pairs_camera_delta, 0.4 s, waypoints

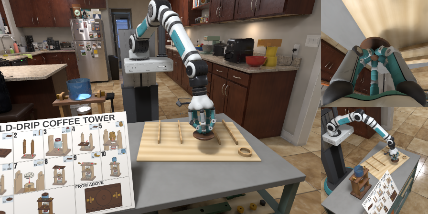R 182 96 776, 14 98 14, 98 -16 12, 14, tips 0 -15 146, 15 -5 146, 9 12 146, -9 12 147, -14 -5 146. Base. Camera 502, -2 -93 -37

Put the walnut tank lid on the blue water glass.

position x=-128 y=-68 z=-18 rotation rx=+0.6 ry=+9.1 rz=+3.7 grip=-14 thumb thumb_x=+0 thumb_y=+20 thumb_z=-13 index index_x=-29 index_y=+9 index_z=-22 middle middle_x=-17 middle_y=-23 middle_z=-20 ring ring_x=+18 ring_y=-25 ring_z=-22 little little_x=+27 little_y=+9 little_z=-20 | base forward=+0 left=+0 turn_left=+0.0
